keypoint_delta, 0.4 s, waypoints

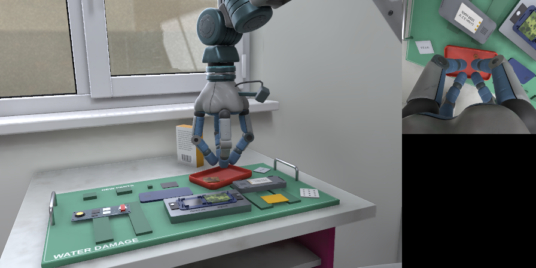R 39 187 666, 0 100 -1, -100 0 -6, 19, tips 0 -19 157, 19 0 158, 0 19 157, -19 0 157. Camera 246, -1 20 98, 100 3 0

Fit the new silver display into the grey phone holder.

R511501506505500500496500499t500500500i500500500m500500500r500500500
